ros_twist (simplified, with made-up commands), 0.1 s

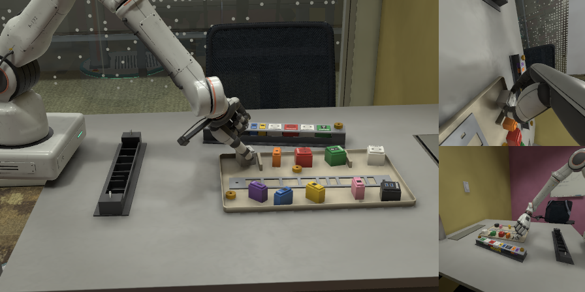R 655 54 43, 56 23 -80, -37 93 0, 20, tips 21 38 177, 22 97 178, 9 61 95, -14 58 84, -30 58 76. Base. Camera 717 -1455 741, -8 91 -41, 100 8 -2

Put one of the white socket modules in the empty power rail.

twist: {linear: {x: -0.003, y: 0.001, z: 0.085}, angular: {x: 0.00, y: 0.00, z: 0.00}}
gripper: {position: 0.005}
thumb: {thumb_x: 0.000, thumb_y: 0.000, thumb_z: 0.000}
index: {index_x: 0.000, index_y: 0.000, index_z: 0.000}
middle: {middle_x: 0.000, middle_y: 0.005, middle_z: -0.019}
ring: {ring_x: -0.005, ring_y: 0.004, ring_z: -0.013}
little: {little_x: -0.002, little_y: 0.005, little_z: -0.015}
cmd_vel: {linear: {x: 0.000, y: 0.000}, angular: {z: 0.00}}
